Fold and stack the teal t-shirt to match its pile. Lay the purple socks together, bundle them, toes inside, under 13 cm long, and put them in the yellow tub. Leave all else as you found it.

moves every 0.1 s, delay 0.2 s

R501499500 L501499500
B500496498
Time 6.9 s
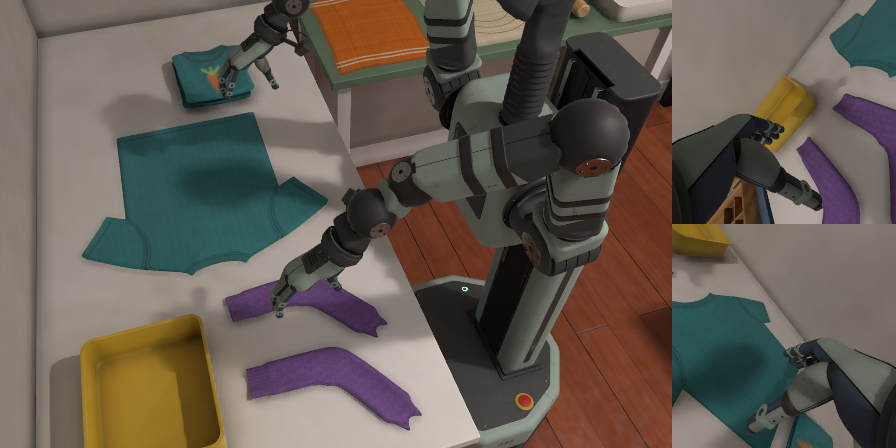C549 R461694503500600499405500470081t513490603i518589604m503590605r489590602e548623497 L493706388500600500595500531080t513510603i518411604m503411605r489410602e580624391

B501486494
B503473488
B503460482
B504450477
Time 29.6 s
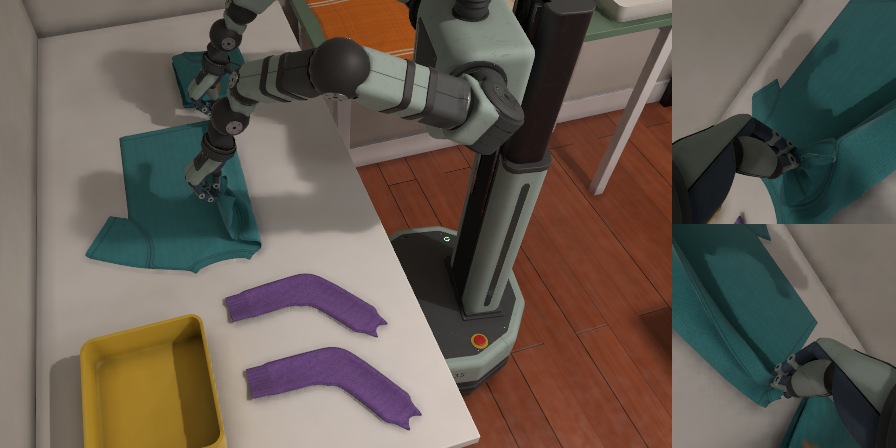C549 R431739538519598507407521470000t512537605i519544606m502542606r489538602e494636547 L440732466520598507593479529000t512468605i518458605m503460605r490462603e506639445

R498505499501500498500 L491516497500500498500
R499504499 L494513498
R500503499501500499500 L497509499
R500501499 L500506499501500500500
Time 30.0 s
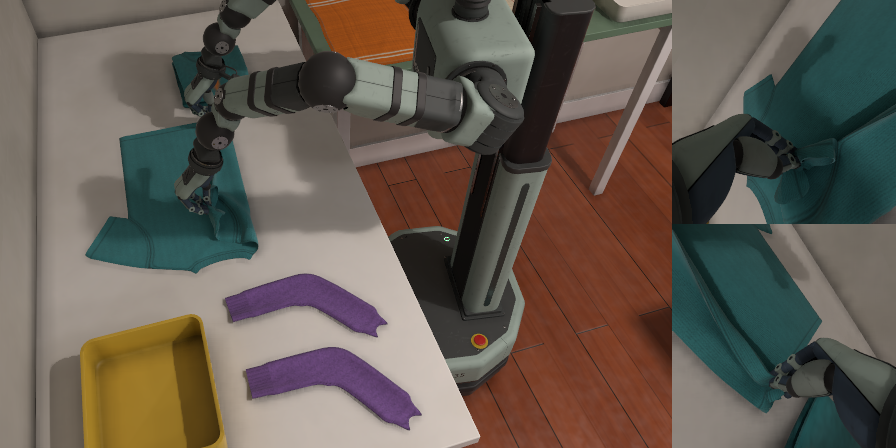C549 R429741537523597507408524471000t513537605i519544606m502542606r489538602e492639547 L435739465523597507593476529000t512468605i518458605m503460605r490462603e502647447

hold
L501500499
hold
hold
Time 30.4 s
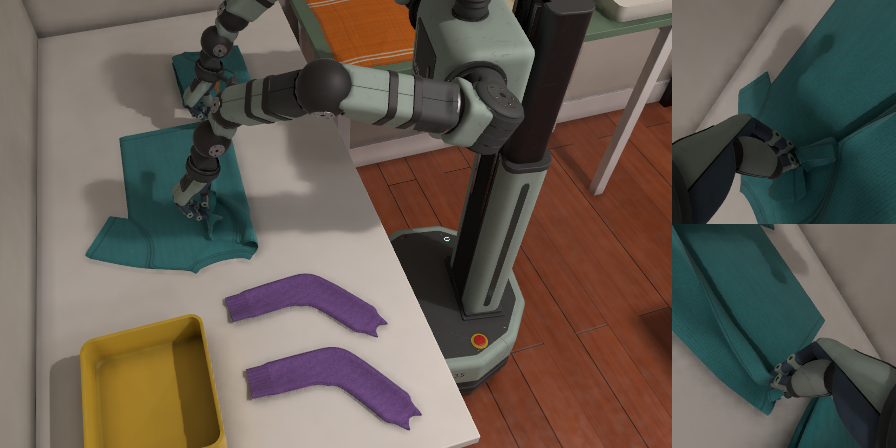C549 R428742537524597508408525471000t513537605i519544606m502542606r489538602e491640547 L434742464524597508593475528000t512468605i518458605m503460605r490462603e501649447

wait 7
L501499500500500499500
Rt506536477i497476487m502489493r500503501 Lt506462478i497522488m501510494r500497500
R499500500499500501500t502515492i498493496m501503498r500508501 L499500500499500501500t503483491i499504497m500496498r499491501
R498500500t500486500i499513500m500517500r498520501 L498500499499500502500t501509499i500485500m500481500r499476501
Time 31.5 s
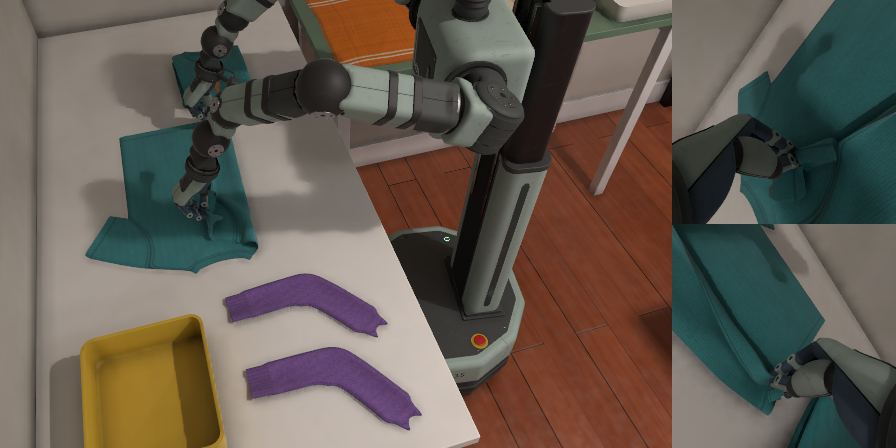C549 R428743537524597508408525471000t512537605i518544606m503542606r489539602e491640547 L434742464525597508592474528000t512468605i518458605m503459605r490462603e501650448

R497499499500500502500t500476500i499517499m501521500r499521500 L497499499499500502500t500520500i499478500m500477501r500478500
R497499498500500502500t501473500i500520498m501517499r501515500 L497499498500499502500t501524501i499478499m500481500r501486499
R497499498499500502500t500484500i500512499m501510500r501510499 L497499498500500502500t500514501i499488500r501492499
R496500499499500503500t500495500i500505500m500504500r501506499 L496500498499500503500t500504500m500497500
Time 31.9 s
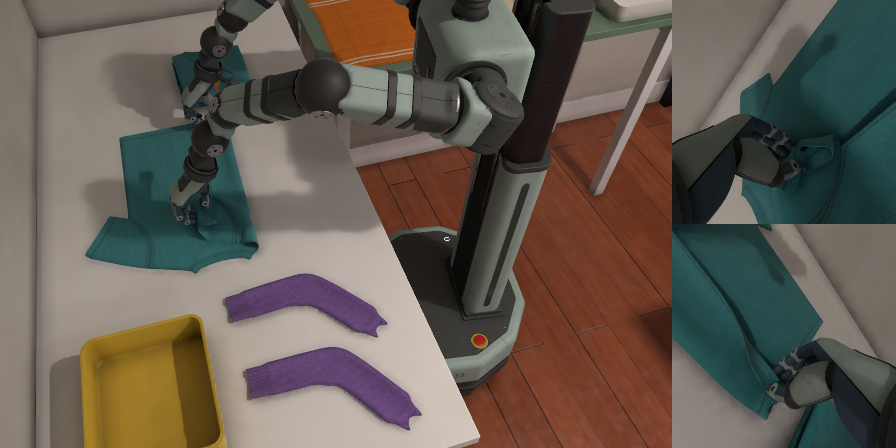C549 R427743536522597507407523471024t513522605i517558606m503560606r488558603e491641547 L432742464522597507593477529025t513479604i518441606m503440606r489440603e500650448

R495500499499500503500 L495500499499500503500i501500500
R495499498499500503500t500501500 L494499499499500503500
R495499498499500504500t500501500i500499500 L494499498499500504500i500501500
R494499498499500504500 L494500497499500504500
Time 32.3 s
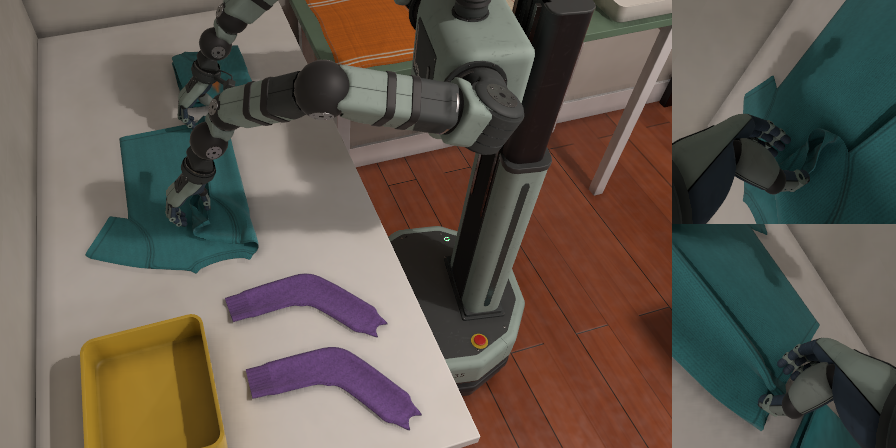C549 R424743536518598506406519470041t513512605i517566605m504566605r490566602e490642547 L429742463519598506594481529040t513487605i518434605m503434605r490435603e500651448

R493499498499500504500 L493500497499500504500
R493500497499500504500 L492500497499500504500
R492500497499500504500 L492500497498500504500
R492500497498500505500 L491500497498500505500
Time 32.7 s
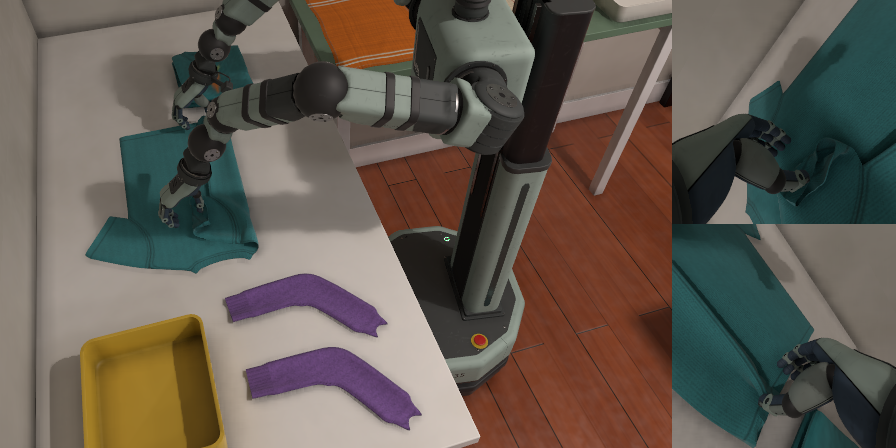C549 R421743534512599504405513470040t513513604i517565605m503566605r490566602e490643547 L425743462512599504595487530040t513487605i517435605m503434606r490434603e499652449

R491499497498500505500 L491500497499500505500
R492498497499500504500 L492498497499500504500
R493496498 L493495497
R495492498 L494492498
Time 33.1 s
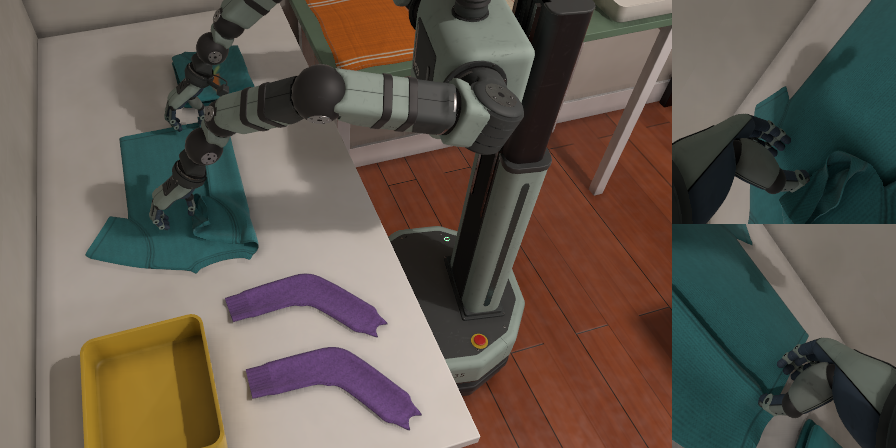C549 R417743533506600502405506470040t513513604i517565605m503566605r490566602e489645547 L421743460506600502595493530039t513487605i517435605m503434606r490434603e499654449

R495486498 L495487498
R496483498 L496483498
R496481499 L497481498
R497480499 L498481499
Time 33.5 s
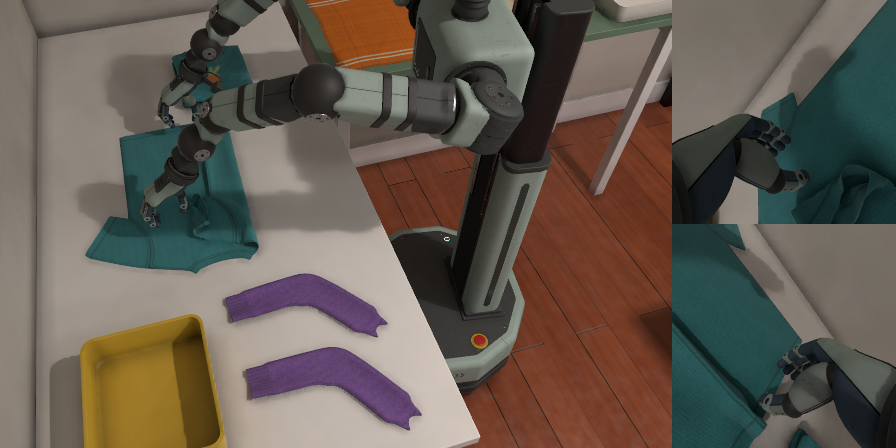C549 R414739532505600502405505470040t513513604i517565605m503566605r490566602e489644548 L418739459505600501595494530039t513487605i517435605m503434606r490434603e499654450

R498482499 L498482499
R499486499 L498485499
R499490499 L500490500
R500494500 L501494500
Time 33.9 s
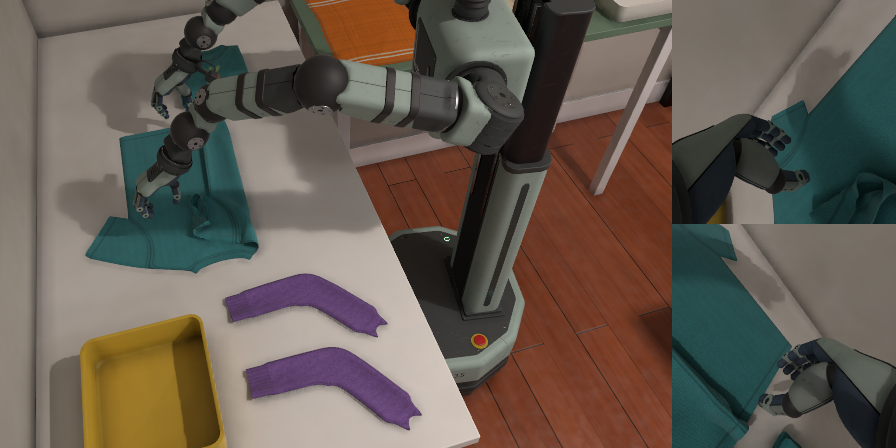C549 R412731532505600502405505470040t513513604i517565605m503566605r490566602e491641548 L416731459505600501595495530039t513487605i517435605m503434606r490434603e500650451

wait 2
R501499500
hold
L503500500500500501500
L505499500500500502500
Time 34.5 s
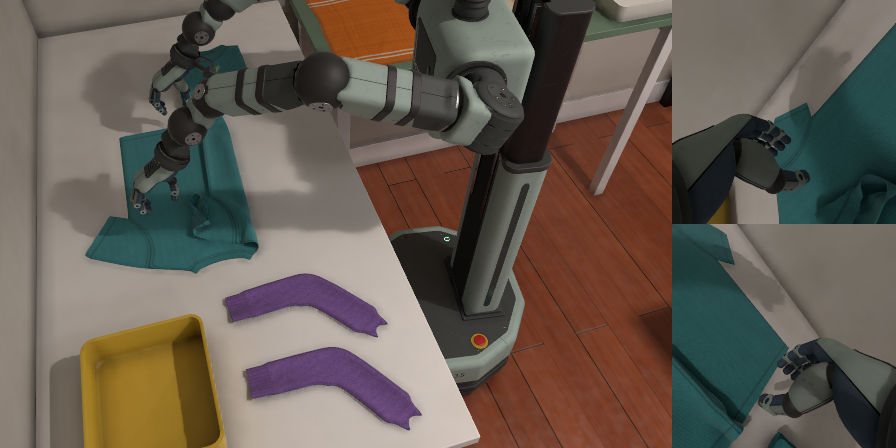C549 R411729531505600502405505470040t513513604i517565605m503566605r490566602e491640548 L416729459505600501595495530039t513487605i517435605m503434606r490434603e500649451

L508499500499500504500
L513500500498500507500e504494489
L517501500497500509500e505492487
L519502500497500510500
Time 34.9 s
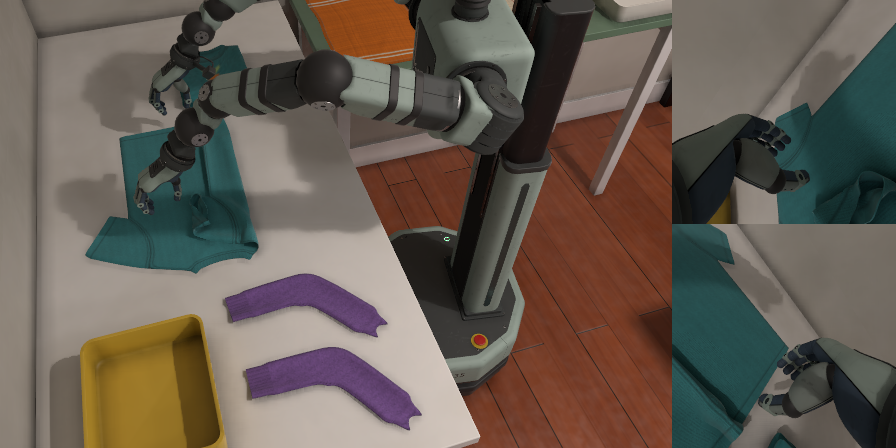C549 R411730531505600502405505470040t513513604i517565605m503566605r490566602e491640548 L418729459501600500596499530039t513487605i517435605m503434606r490434603e501647450

L521504500497500510500
L521505500497500510500
L520506501497500510500
L520508501497499510500
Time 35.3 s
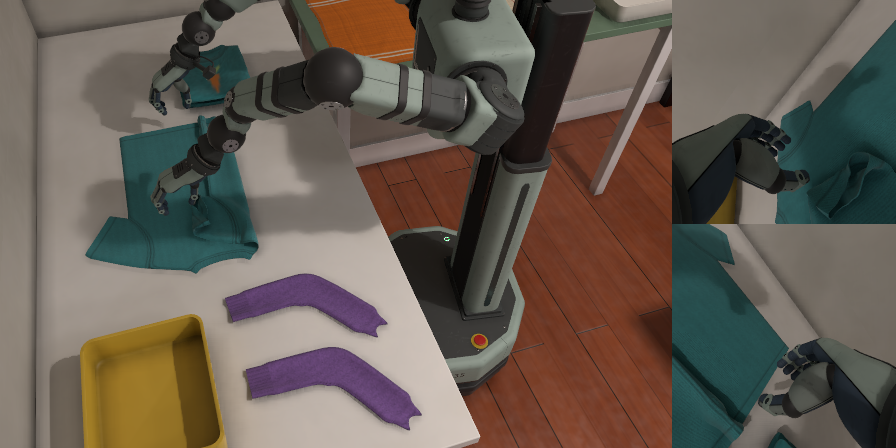C549 R411729531505600502405505470040t513513604i517565605m503566605r490566602e491640548 L427731459484599495594517529039t513487605i517435605m503434606r490434603e505642444

L520511500497499508500
L520515501497500507500
L515517501498500506500
L507516500499500504500
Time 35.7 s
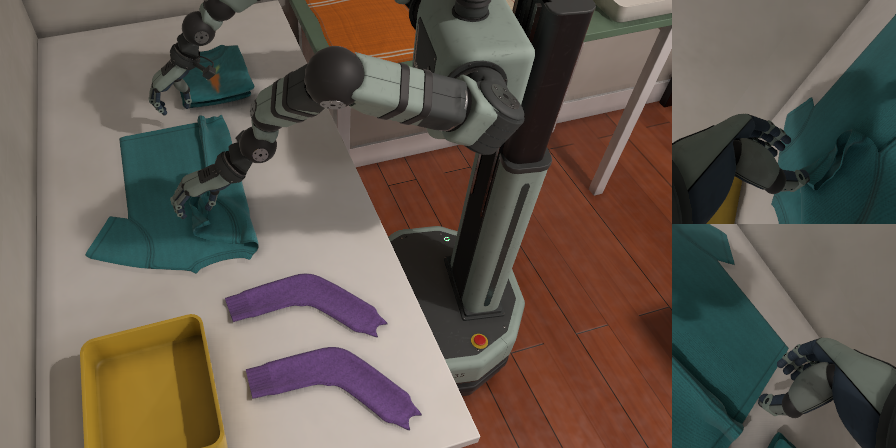C549 R411729531505600502405505470040t513513604i517565605m503566605r490566602e491640548 L434735459473596491591529529039t513487605i517435605m503434606r490434603e505642444

L501514500499500502500
L498510499
L497505499
L498501499
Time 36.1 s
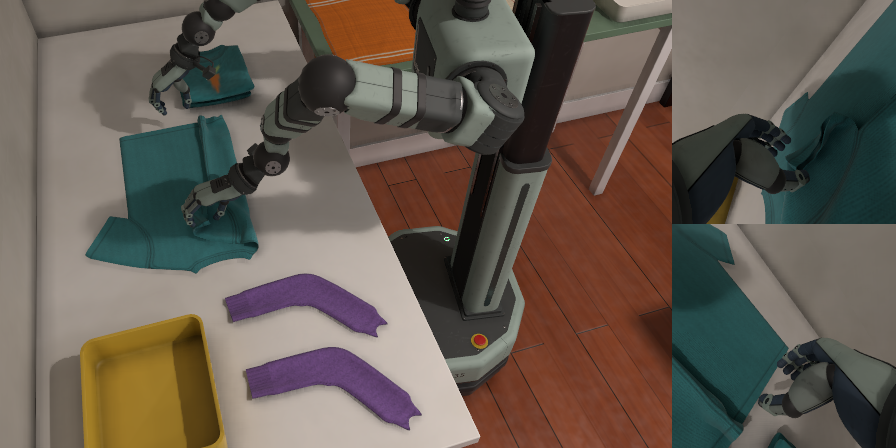C549 R411730531505600502405505470040t513513604i517565605m503566605r490566602e491640548 L436742459468594489590534528039t513487605i517435605m503434606r490434603e502647446

L498500499
L496499499
L494499498
L492499497
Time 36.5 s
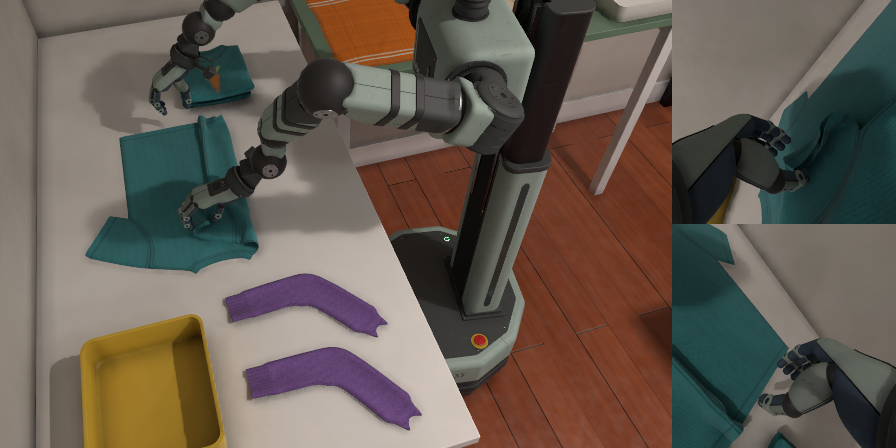C549 R411729531505600502405505470040t513513604i517565605m503566605r490566602e491640548 L434743458468594489590534528039t513487605i517435605m503434606r490434603e501648446

L490500496
L489500496
L488499496
L487499496
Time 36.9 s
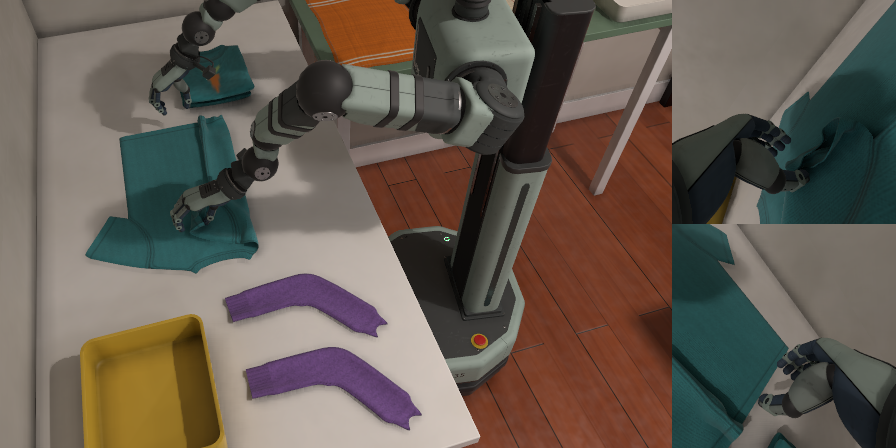C549 R411730531505600502405505470040t513513604i517565605m503566605r490566602e491640548 L430743457468594489590534528039t513487605i517435605m503434606r490434603e501649446

L487499496
L487499496
L487499496
L487499496
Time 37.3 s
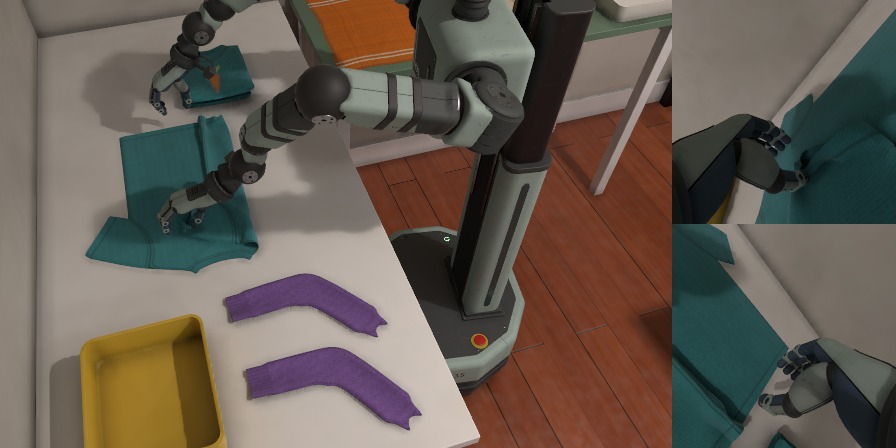C549 R411730531505600502405505470040t513513604i517565605m503566605r490566602e491640548 L424743455468594489590534528039t513487605i517435605m503434606r490434603e500651446

L486499496
L486499496
L486499496
L487499496
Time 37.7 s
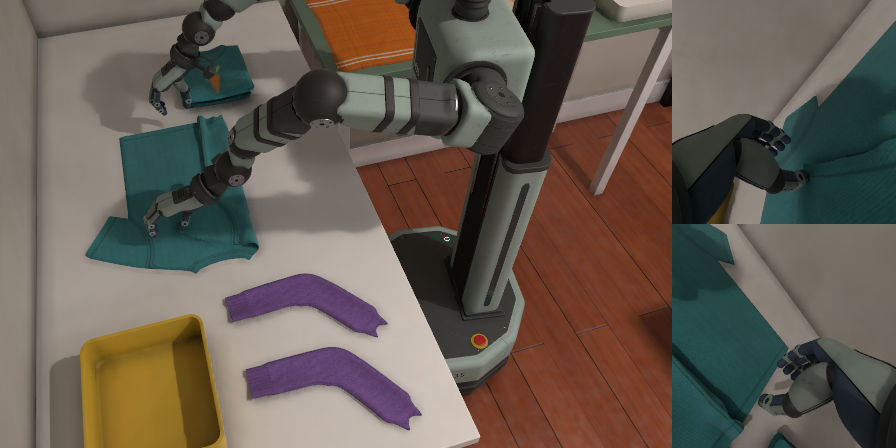C549 R411730531505600502405505470040t513513604i517565605m503566605r490566602e491640548 L416743453468594489590534528039t513487605i517435605m503434606r490434603e499654447

L488499496501500500500
L490498497
L493494499501500498500
L494487499501500497500
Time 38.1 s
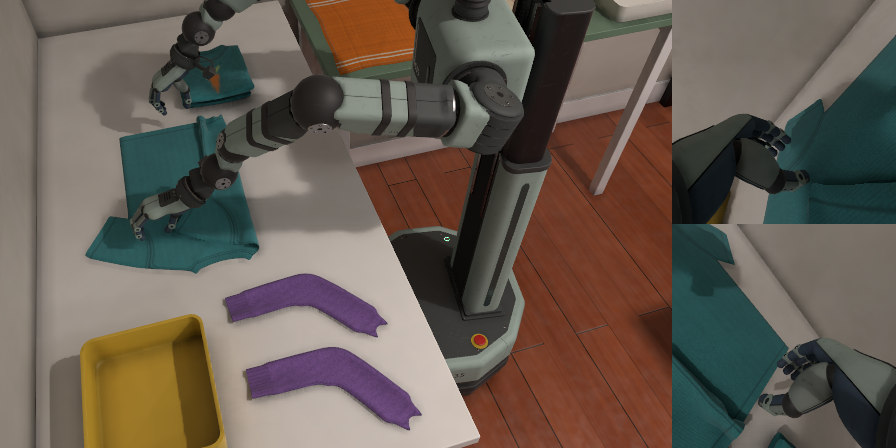C549 R411730531505600502405505470040t513513604i517565605m503566605r490566602e491640548 L410743451468594490590534528039t513487605i517435605m503434606r490434603e498658447

L495482499501500497500
L497481499501500497500
L498481500501500497500
L500484500
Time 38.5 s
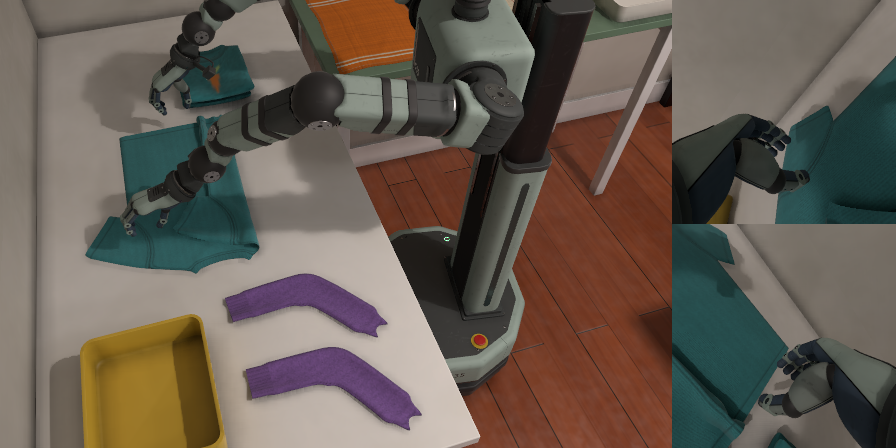C549 R411730531505600502405505470040t513513604i517565605m503566605r490566602e491640548 L408738451472596491591529529039t513487605i517435605m503434606r490434603e499656448

L500488500500500499500
L500492500500500499500
L501495501
hold
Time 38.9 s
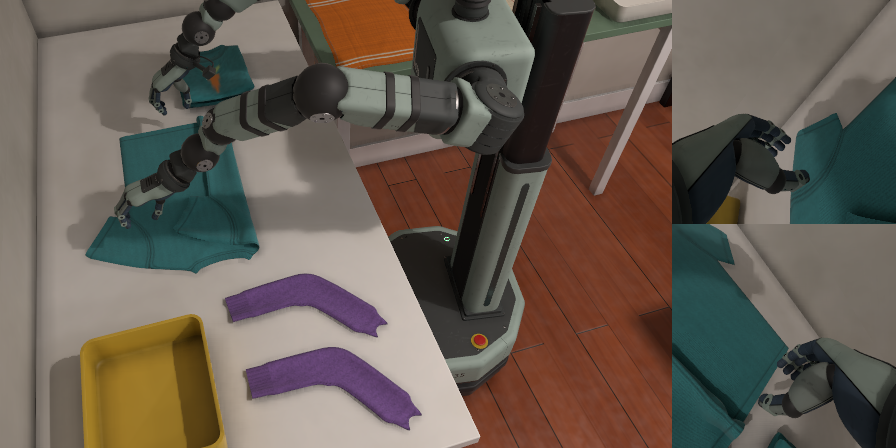C549 R411729531505600502405505470040t513513604i517565605m503566605r490566602e491640548 L407731451475596492592526529039t513487605i517435605m503434606r490434603e500652448

hold
hold
B503501499
B512502498
B523504496
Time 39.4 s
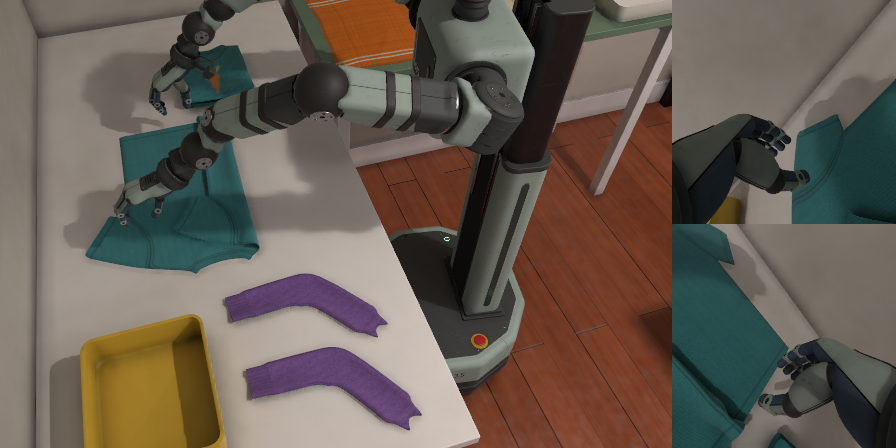C549 R411729531505600502405505470040t513513604i517565605m503566605r490566602e491640548 L407731451475597492592526529039t513487605i517435605m503434606r490434603e499651448

B533505494
B538506493
B538506494
L503498500 B533506494
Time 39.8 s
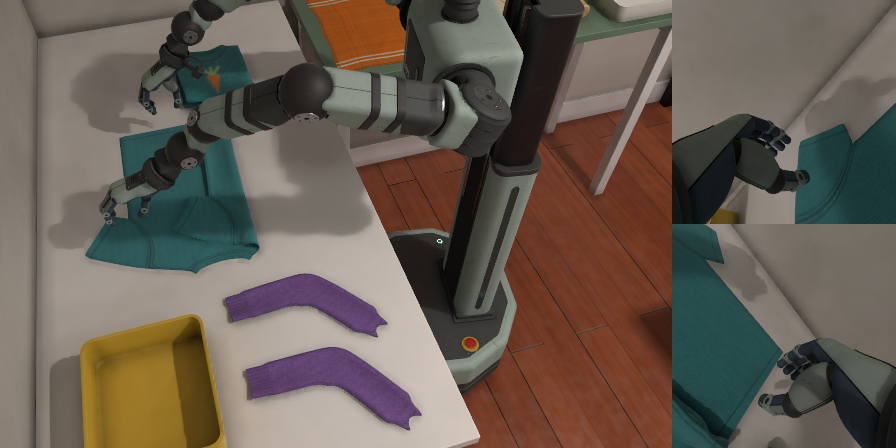C549 R401729531505600502404505471040t513513604i517565605m503566605r490566602e478640546 L396731450475596492592526527039t513487605i517435605m503434606r490434603e486652446

B524504496
B512502498
hold
hold
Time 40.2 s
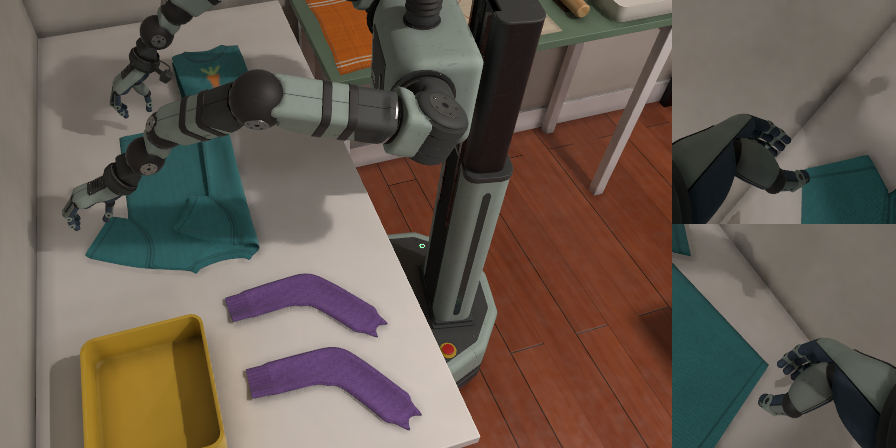C549 R388730529505600502404506473040t513513604i517565605m503566605r490566602e469639544 L382732449475597493593526526039t513487605i517435605m503434606r490434603e475651443

hold
hold
hold
hold
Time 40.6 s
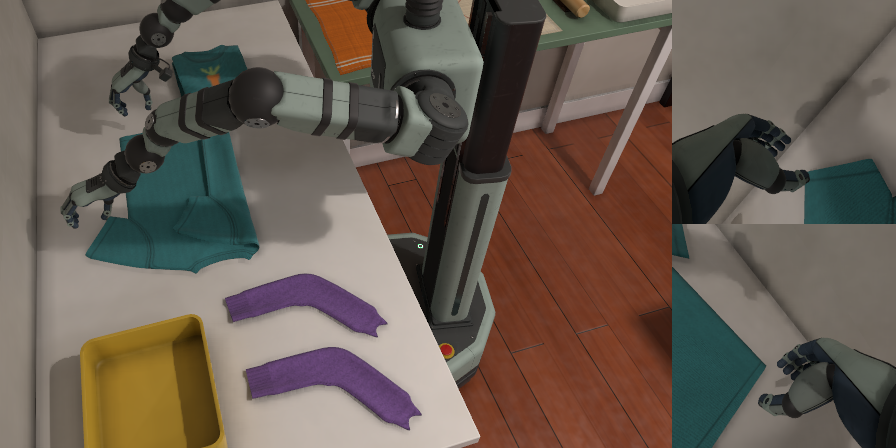C549 R389729529505600502404505473040t513513604i517565605m503566605r490566602e469639544 L383730449474596493593527526039t513487605i517435605m503434606r490434603e475651443

hold
hold
hold
R500501499t500501500m500499500 L501501500500500499500t500499500i500501500m500501500r500501500
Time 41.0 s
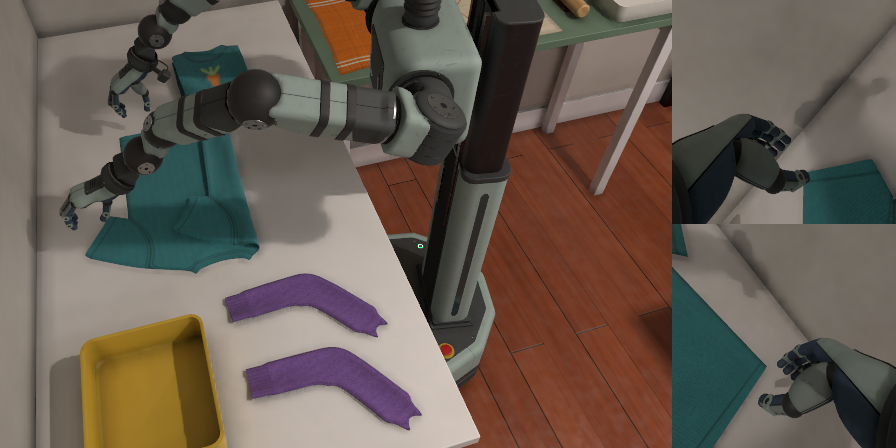C549 R389730529505600502404505473040t513513604i517565605m503566605r490566602e469640544 L382731449475597493593526526039t513487605i517435605m503434606r490434603e475651443

R498504497t500503500i500499500r500498500 L501503499501500498500t500497500i500502500r500502500
R496507494500500501500t501512498i500494499m500497499 L502506499501500496500t501489498i500506499m500504499
R495510492500499501500t500501500i500499500m500499500 L502508498502499494500t500498500i500501500m500501500
R492513489499499502500t500509499i500495500m500496500 L502511498503499492500m500501500
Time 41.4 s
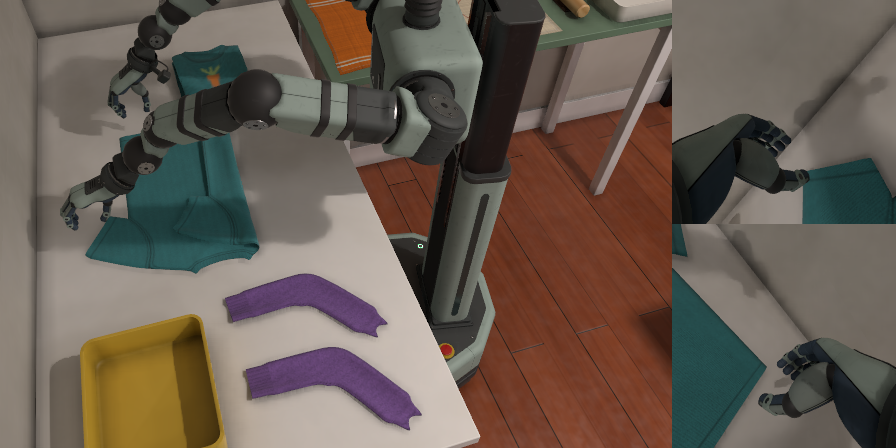C549 R388730529505600502404505473039t513514605i517565605m504565605r490566602e468641543 L382732449476597493593525526038t513486605i517436605m503435606r490435603e475652443

R491516488499499502500t499496501i500501501m500500501 L502513498503499490500
R492517490500499502500i500501500 L502515498503499489500
R494517492500499502500m500501500 L501515497503498489500t500501500
R497515495499499502500t500497500 L502514498502499492500
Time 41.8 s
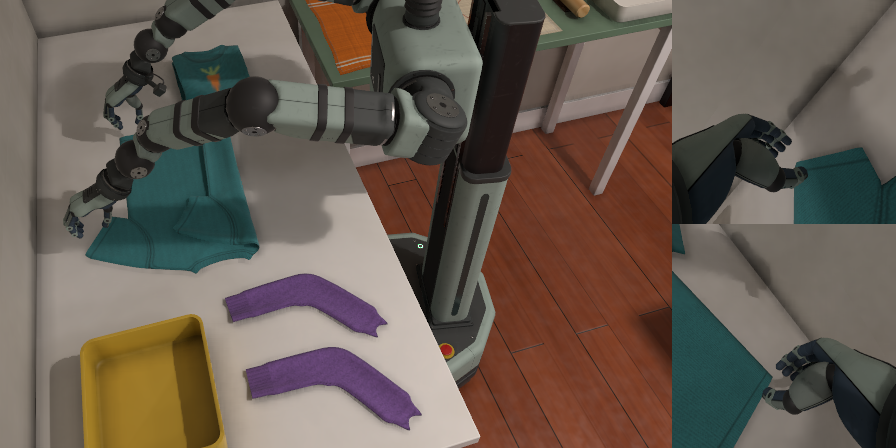C549 R384737524503600501404503471030t513520604i517562605m504563605r490564602e465650542 L383738448490599497595510528034t513484604i517437605m503437605r490436603e473658445

R499513498 L502513500501500496500
R500511500 L502511500501500498500
R501510499 L502510500
R501508500 L502507500
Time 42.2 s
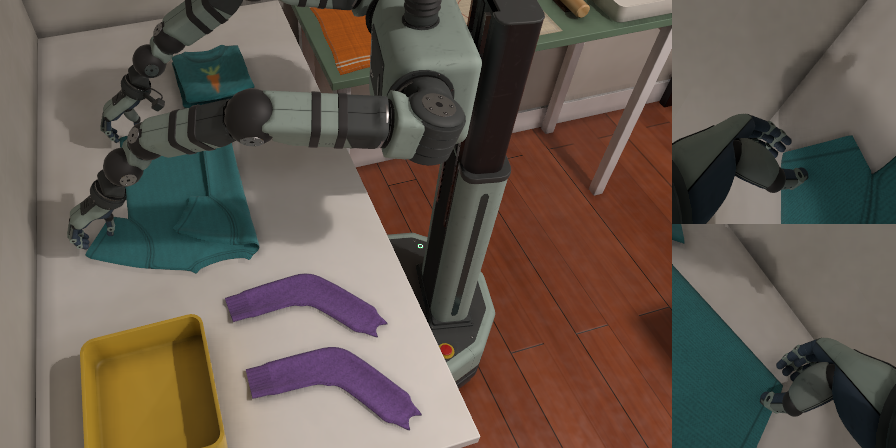C549 R382743522501600500405501470035t512516605i517563605m504563605r490564602e463654541 L383743448500600500596500530034t513484604i517437605m503437605r490436603e471664447

R501506500 L502506500
R501503501 L502503500
L502503500
R501502500
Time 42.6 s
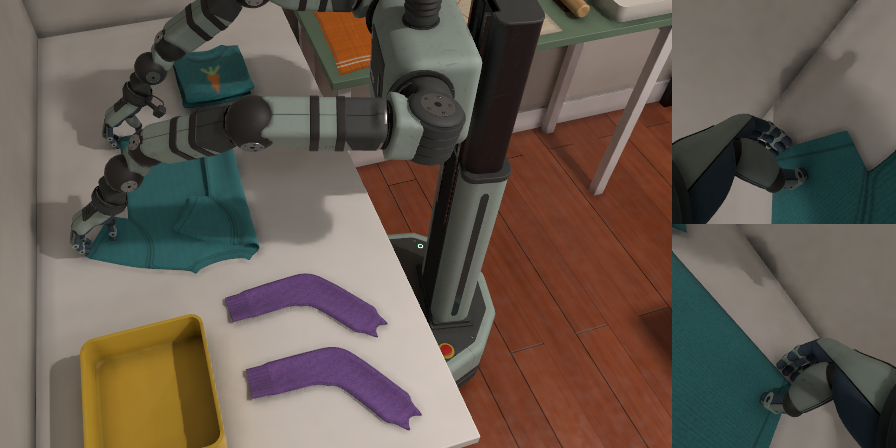C549 R382747522501600500405501470035t513515605i517563605m504563605r490564602e463658541 L383747448501600500596499530034t513484604i517437605m503437605r490436603e471667447

Lm500499501
hold
Rt500501500 Lm500498501
Rt500502500i500499500m500498500r500499500 L503503500t500498500i500502500m500500501r500503500
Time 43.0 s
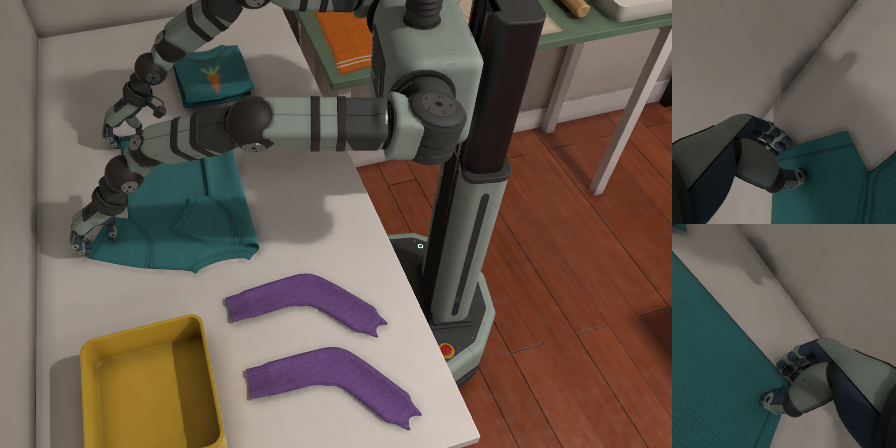C549 R382747522501600500404501470036t513515604i517563605m504563605r490564602e462658541 L383747448500600500596500529034t513485604i517437605m503438605r490436603e471668448

R503503501t500505500i500496500m500495500r500495500 L504503501t500495500i500505500m500504501r500506500
R504504501m500495500 L505503501i500505500
R504504501t500505500i500496500m500495500r500496500 L505503501t500495500i500505500m500505500r500506500
R504505501t500504500i500496500m500495500r500496500 L505503501t500495500i500505500m500505500r500506500
R504505501t500504500i500496500m500495500r500496500 L505503501i500506500m500504500r500506500
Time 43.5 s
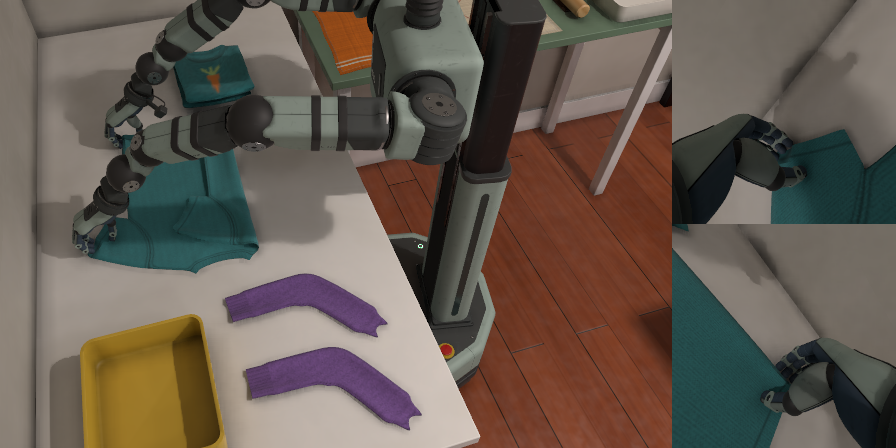C549 R382747522501600500404501470029t513518604i517559605m504559605r490560602e463658541 L384747448500600500596500530027t513481605i517442605m503441605r490442603e471667447

R505505501t500504500i500496500m500495500r500496500 L505503501t500495500i500506500m500504501r500506499
R505505501t500504500i500496500m500495500r500496500 L505503501t500496500i500506500m500504501r500506499
R504504501t500504500i500496500m500495500r500496500 L504503501t500496500i500506500m500504501r500506500
R504504501t500503500i500496500m500495500r500496500 L504503501t500495500i500506500m500504500
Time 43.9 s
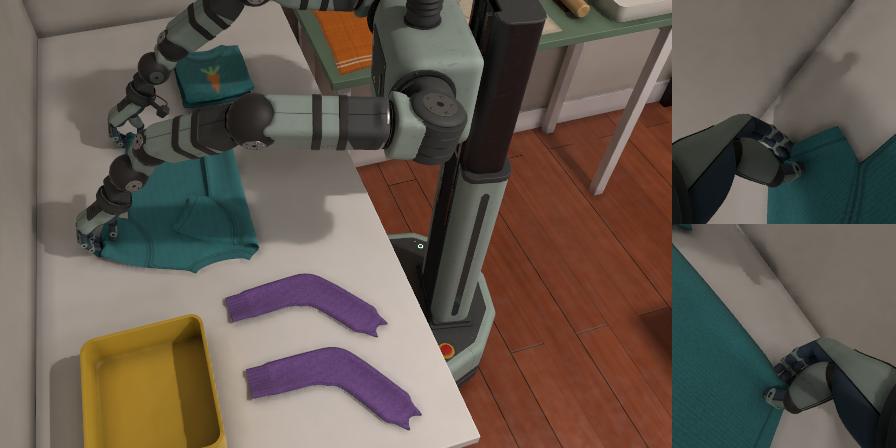C549 R384747522501600500404501470019t513522604i517555605m504552605r490555602e463657541 L385747448500600500596499530015t513476605i517448606m504447605r490449602e471666447

R505505502t500503500i500495500m500495500r500496500 L505503501t500495500i500506500m500504500r500505500
R505504502t500503500i500495500m500494499r500496500 L505503501t500495500i500507499m500504500r500506500
R504504501t500502501i500495500m500494500r500496500 L505503501t500495500i500507498m500504501r500506500
R503504501t500502501i500495500m500494500r500496500 Lt500495500i500506498m500504501r500505500
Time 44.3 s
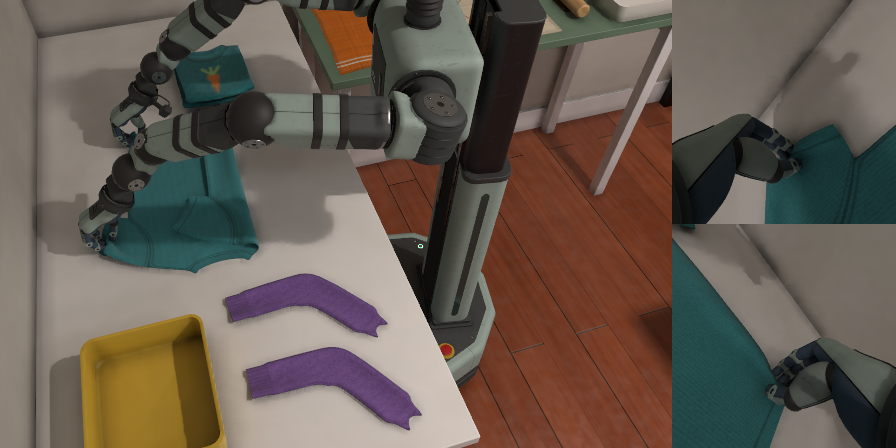C549 R385747523501600500404501470007t513527604i517549605m504546606r490549602e463655541 L386747449501600500596499529003t513470605i517456606m504453605r489457602e471664446

Rt500503501i500494500m500494500r500495500 Lt500494499m500504500
Rt500504500i500494499m500495499r500495500 Lt500497500i500501500m500505500
Rt500506500i500493498r500495500 Lt500498499m500505500
Rt500510497i500494498m500495497r500494500 Lt500495499i499503499m500501500
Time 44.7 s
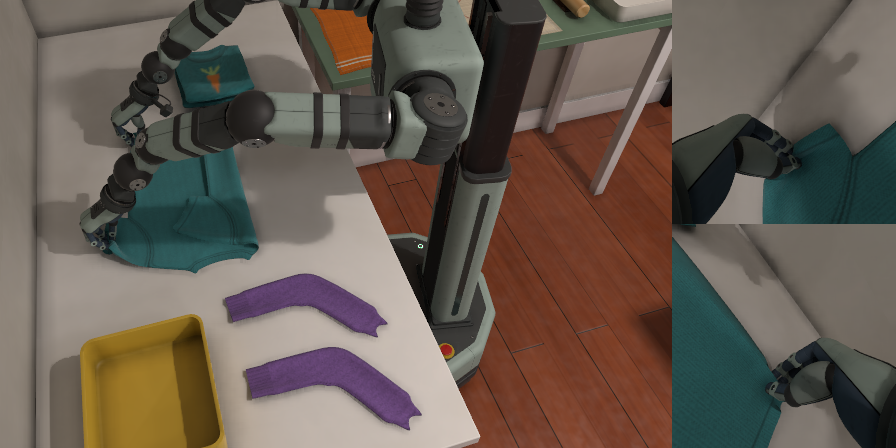C549 R385747523500600500405500470002t513529605i518545606m503542607r490545602e463655541 L387747449500600501596499530000t513469605i518456606m503456605r489461603e472663446

Rt502526489i498485493m501490494 Lt502479492i498513495m500504497
Rt505538477i497476487m502485491 Lt504465482i498521490m501508495
Rt506541473i496474485m503483490 Lt507456471i498527484m501512492
R502505500
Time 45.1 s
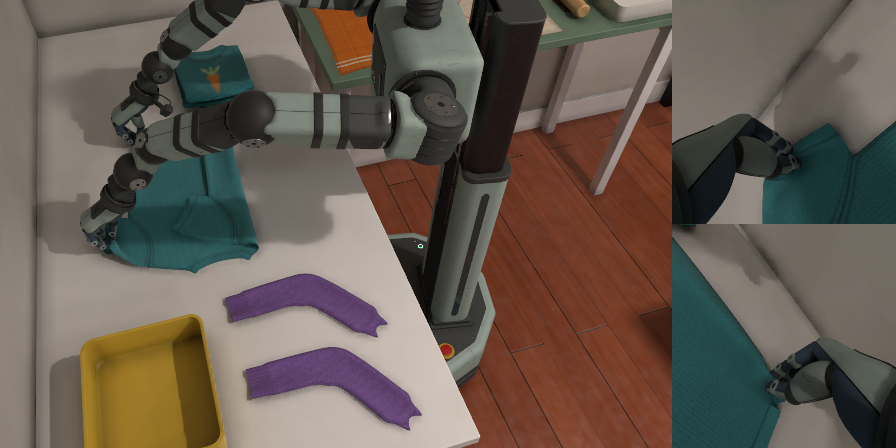C549 R385747523500600500404500470000t514530605i520543606m503541606r490538602e463655541 L387747449501600501596499530000t512469605i517457606m503458605r489462602e472663446

Li498526485
Rt506540474
R502501500 L502499500
R502498500500500500500 L502495500499500501500t506458472
R502496500500500501500 L503491500
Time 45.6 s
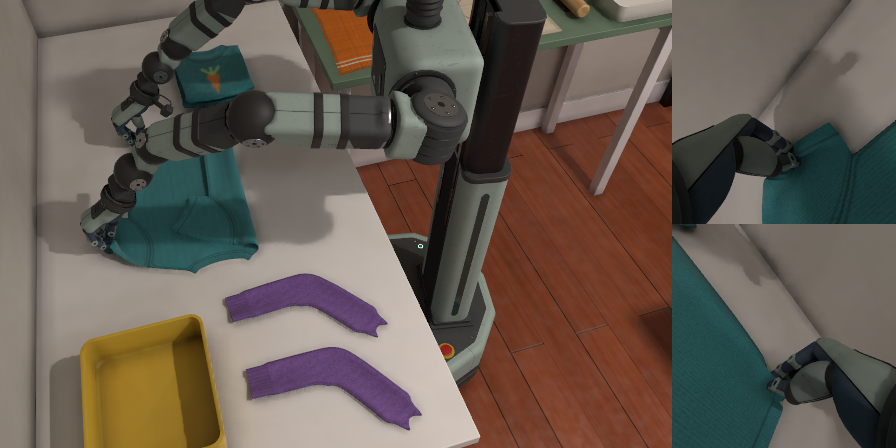C549 R385747523500600500404500470000t513532604i518543606m503540606r490538602e463655541 L387747449501600501596499530000t513467605i518456606m504458605r489462602e472664446

R503494501i497474485 L505487501
R504493501499500502500 L507484502500500502500
R504492501 L508482502
R504492501499500502500 L511481503499500502500
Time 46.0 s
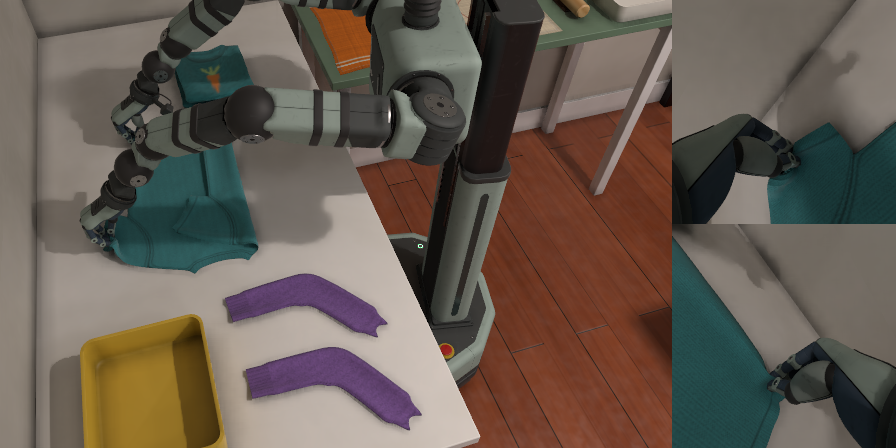C549 R385746523500600500404500470000t513532604i518543606m503539606r490538602e464653541 L388744449500600500596500530000t513467605i518456606m504458605r489462602e472659445

R504492501 L513480504
R505492501500500502500 L515480505499500501500
R506492502500500502500 L517480505500500502500
R506493502499500502500 L518481505500500502500
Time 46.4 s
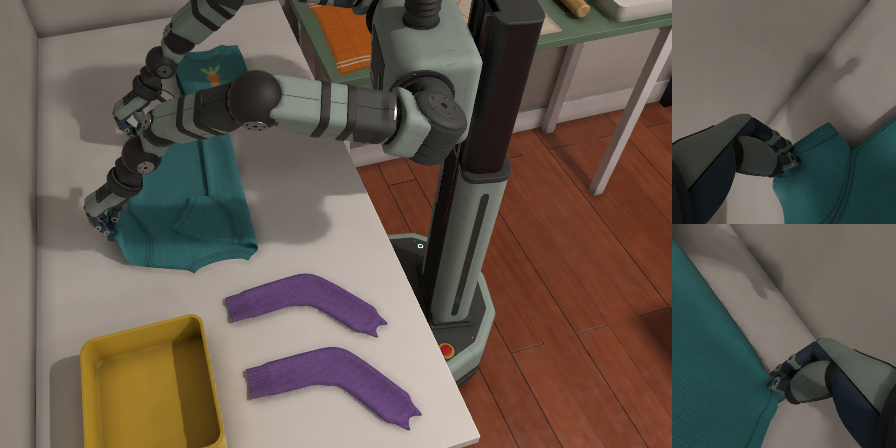C549 R387743523497600499405497470000t513532604i518543606m503539606r490538602e465649541 L392736450497600499595503530000t513467605i518456606m504458605r489462602e475650443

R506493502499500502500 L518482505499500502500
R507494502 L519484506
R507494502500500502500 L520485506499500502500
R507494502499500502500 L521486506
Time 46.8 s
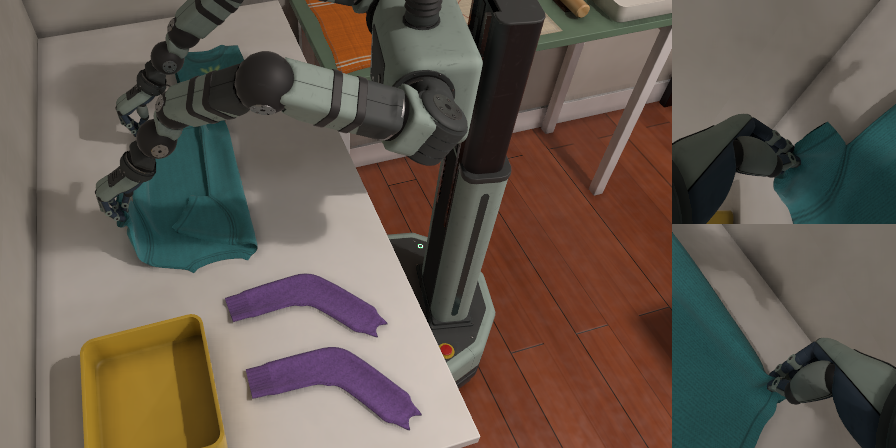C549 R389740524494600498405494470000t513532604i518543606m503539606r490538602e467645541 L400727453494600498595507530000t513467605i518456606m504458605r489462602e481638440

R507494502499500502500 L523487507499500502500
R508496502500500502500 L525490507e509489496
R508498502500499502500 L526494508500500502500
R508499502499499502500 L525500507500500502500
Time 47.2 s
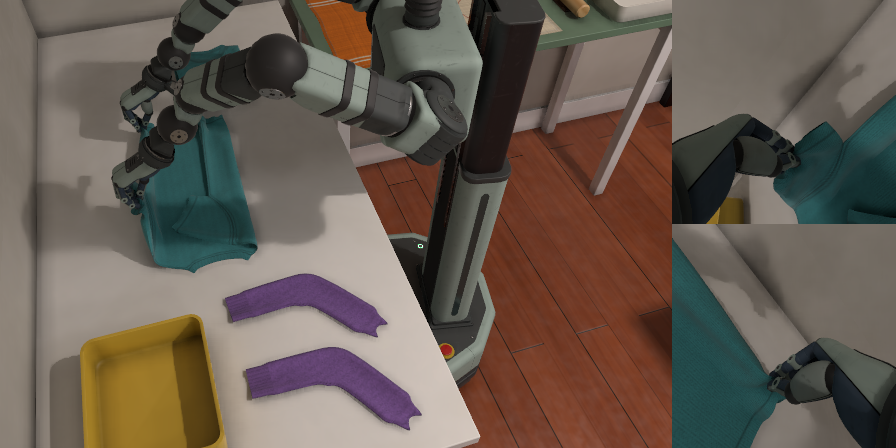C549 R392738525491600497405491471000t513532604i518543606m503539606r490538602e469641541 L409722456491600497595510530000t513467605i518456606m504458605r489462602e486631439

R508501503499500502500 L524505507499500502500
R508502503499501502500 L523509508
R507502502500500502500 L522511507499500501500
R506503501500500502500 L520512506499500502500
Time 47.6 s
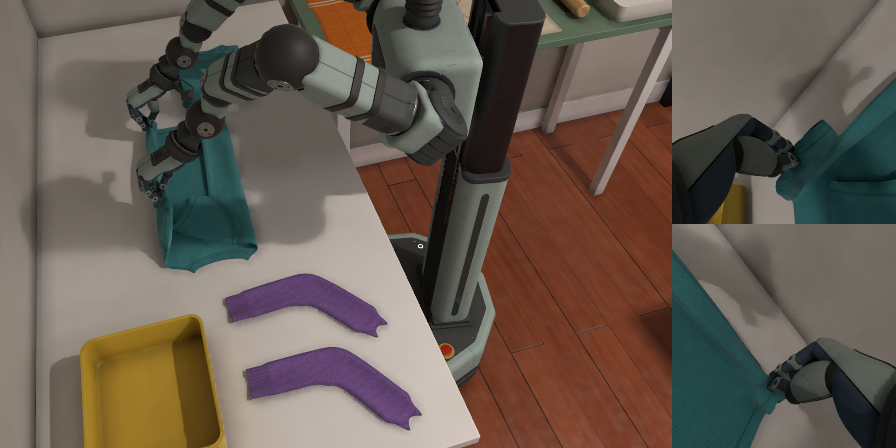C549 R394738525488599496405488470000t513532604i518543606m503539606r490538602e469640541 L418722458488599497595512530000t513467605i518456606m504458605r489462602e488629439

R506504502499500502500 L519513505
R506504502499500502500 L518514506500500502500
R506504502 L517515505499500502500
R506504501500500502500 L516516505499500502500
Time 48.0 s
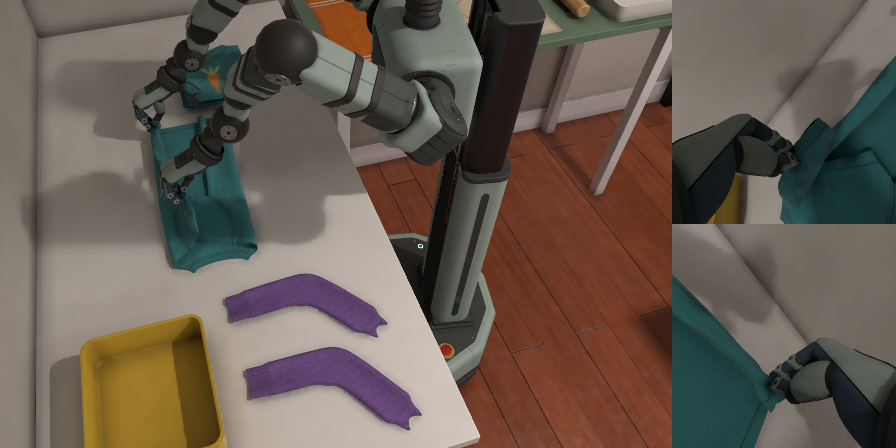C549 R397739526485599495406484471000t513532604i518543606m503539606r490538602e470640541 L427728461486599496594515530000t513467605i518456606m504458604r489462602e486630443

R505505501499500502500 L515516504499500502500
R504505501499500502500 L513516504
R504504501 L511515503500500502500
R504504501500500501500 L509513502
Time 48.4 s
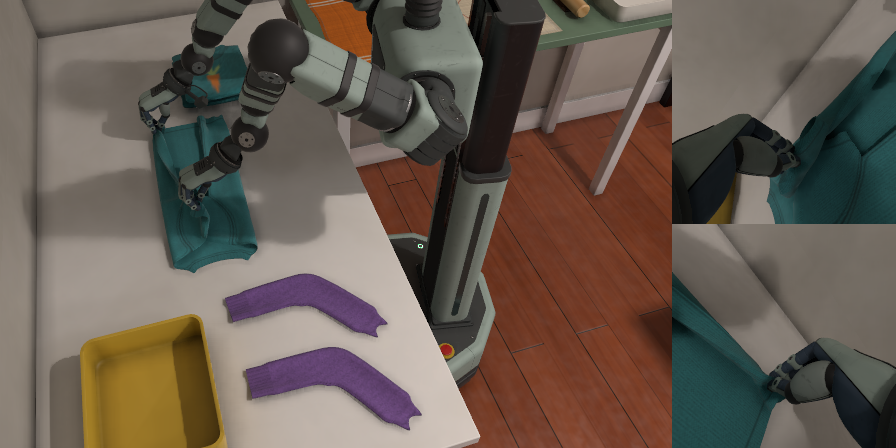C549 R399741527483598495406482471000t513532604i518543606m503539606r490538602e469640541 L433734463483598495594518529000t513467605i518456606m504458604r489462602e484632447

R503503500 L506510502
R502502500500500501500 L504507501
L502504500499500501500
L502502500
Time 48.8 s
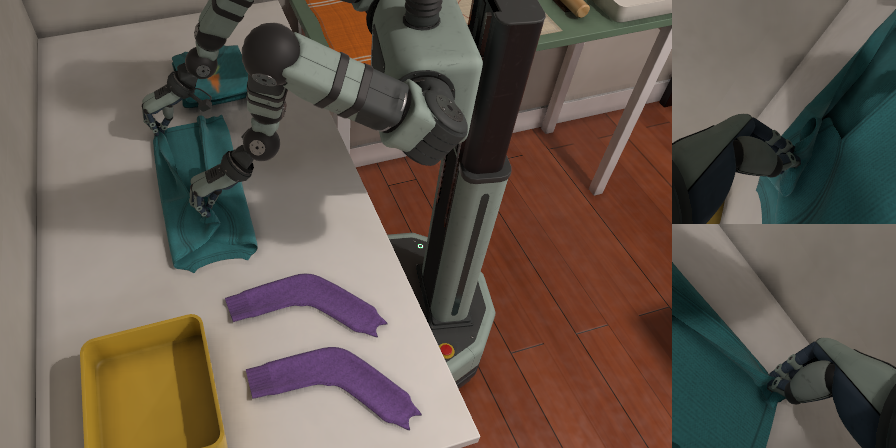C549 R400743527481598494406481471000t513532604i518543606m503539606r490538602e469641541 L437740464481598495594520529000t513467605i518456606m504458604r489462602e481637451

hold
hold
hold
hold
